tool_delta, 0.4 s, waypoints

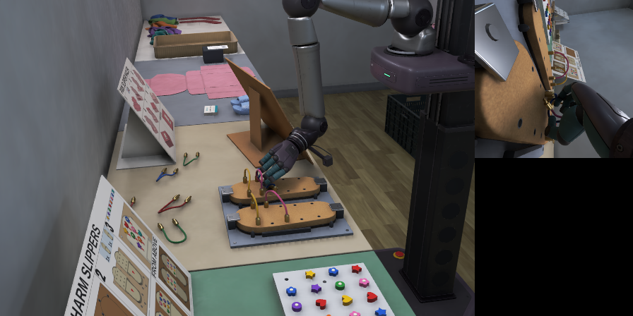R 40 643 1225, -76 64 -10, -10 -26 -96, 11, tips 17 29 107, 18 65 108, 6 43 75, -9 40 66, -22 39 60. Base. Camera 689, -2 42 91, 100 4 0

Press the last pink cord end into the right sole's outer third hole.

R501500503500500500496t500504500i500495500m500500500r500500500l500500500 B500500500
